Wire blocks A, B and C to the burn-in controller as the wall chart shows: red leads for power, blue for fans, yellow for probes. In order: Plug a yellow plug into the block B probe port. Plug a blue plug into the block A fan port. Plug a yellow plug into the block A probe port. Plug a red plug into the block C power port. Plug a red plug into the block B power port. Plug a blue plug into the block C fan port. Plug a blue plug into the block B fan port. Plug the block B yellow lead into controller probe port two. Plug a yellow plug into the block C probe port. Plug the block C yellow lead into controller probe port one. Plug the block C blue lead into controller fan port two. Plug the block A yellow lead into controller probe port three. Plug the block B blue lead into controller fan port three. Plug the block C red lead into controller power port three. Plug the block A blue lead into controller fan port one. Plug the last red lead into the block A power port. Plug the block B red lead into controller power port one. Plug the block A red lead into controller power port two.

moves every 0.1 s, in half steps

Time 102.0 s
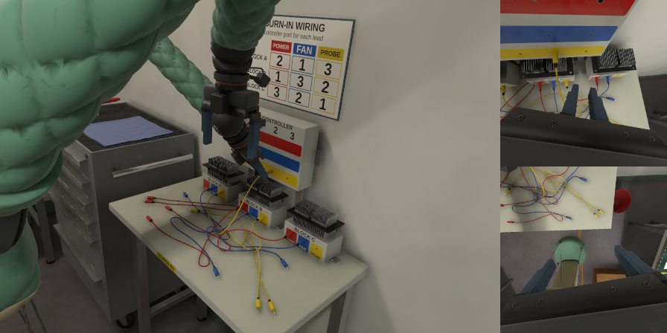C523 R493570432500600500580500440110e498470314 L519616501552582521537501407020e395509549

L503528408500552500500e525522494
L501526409499550499500e528526494
L502528409499552499500e532528492
L503530411499552499500e538526487
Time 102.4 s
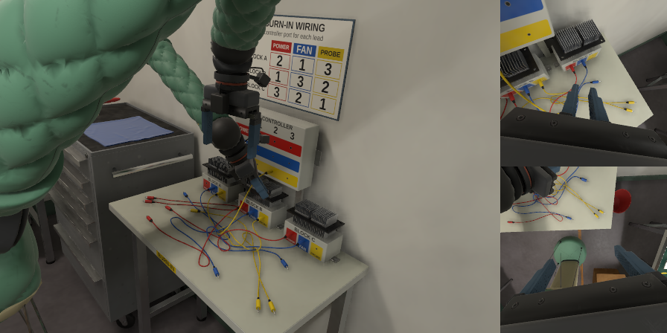C523 R493569432500600500580500440110e498470314 L520623481557582500499500400020e400512547

L504532412499552499500
L506534414500552500500
L504534418500550500500
L503536417499550499500
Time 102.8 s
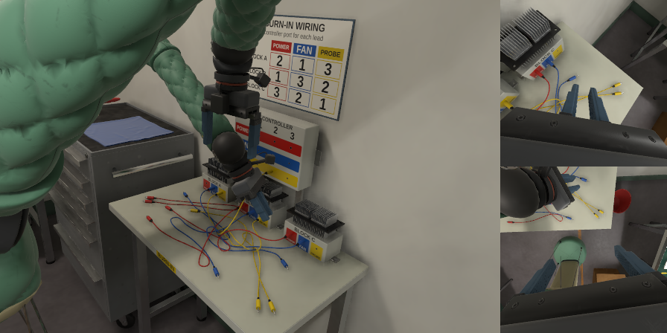C523 R493570432500600500580500440110e498470314 L521631463553582479463500407020e409515542

L502540415499550499500
L503540417499550499500
L502538424500546500500e541590501
L501526450500532500500e512626537
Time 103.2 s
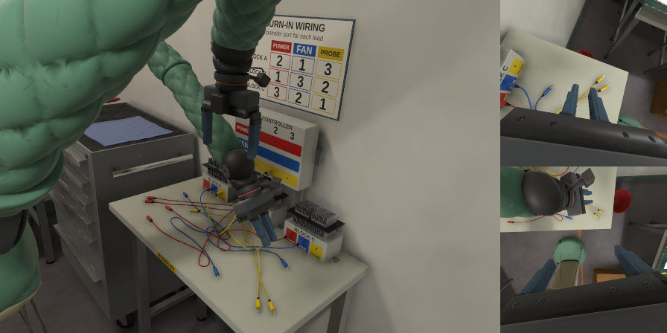C523 R493570432500600500580500440110e498469314 L523639446542582462433500425020e418524537

L495512482e496602538
hold
hold
hold
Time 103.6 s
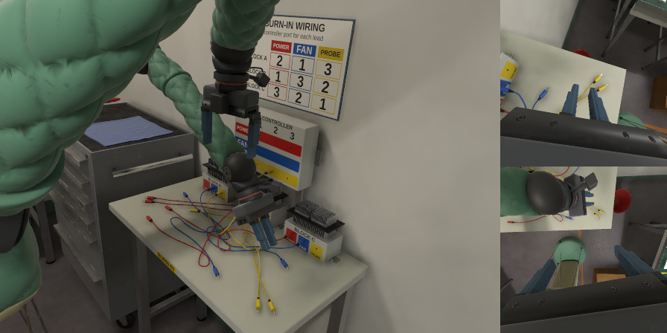C523 R493570433500600500580500440110e498470314 L523640446541582461431500427020e417535542

hold
hold
hold
L497498503
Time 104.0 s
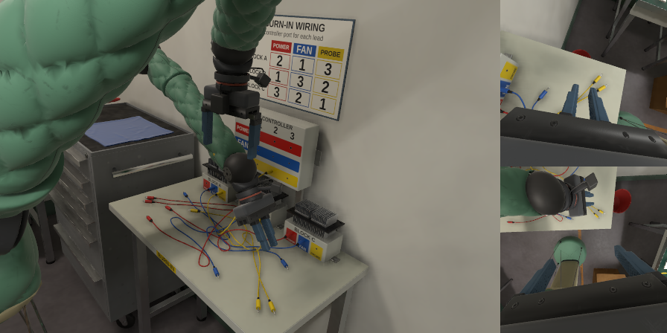C523 R493570432500600500580500440110e498470314 L523640445541582461431500427020e417535542

hold
hold
hold
L476486502500496500500
